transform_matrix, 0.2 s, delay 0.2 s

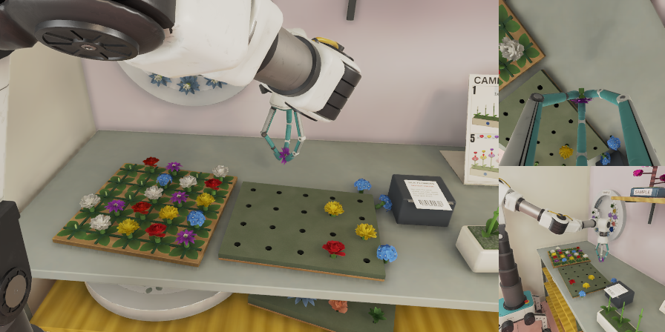R 680 -348 78, -1 -2 -100, 32 -95 1, 12, tips 0 -13 199, 11 6 199, -11 6 199. Base. Camera -250 -329 604, 85 7 -52, 9 -100 1
matrix: 0.946 0.323 -0.010 0.680 0.323 -0.946 -0.016 -0.348 -0.014 0.012 -1.000 0.078; gripper: 0.012; thumb: 0.000 -0.013 0.199; index: 0.011 0.006 0.199; middle: -0.011 0.006 0.199
base: 0.000 0.000 0.000

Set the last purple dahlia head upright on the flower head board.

matrix: 0.946 0.323 -0.005 0.679 0.323 -0.946 -0.006 -0.348 -0.007 0.004 -1.000 0.106; gripper: 0.008; thumb: 0.000 -0.011 0.198; index: 0.010 0.005 0.199; middle: -0.008 0.005 0.198
